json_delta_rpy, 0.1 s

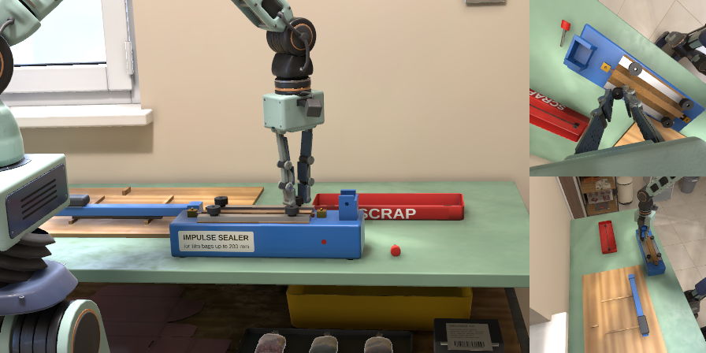R 415 -402 102, 1 1 -100, -74 68 -1, 22. Base. Camera -1110 -613 504, 96 17 -23, 16 -99 -5

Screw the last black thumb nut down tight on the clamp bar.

{"arm": {"position": {"x": -0.1, "y": -0.4, "z": -0.1}, "rotation": {"roll": 0.0, "pitch": 0.3, "yaw": -11.1}, "grip": 0.09}}
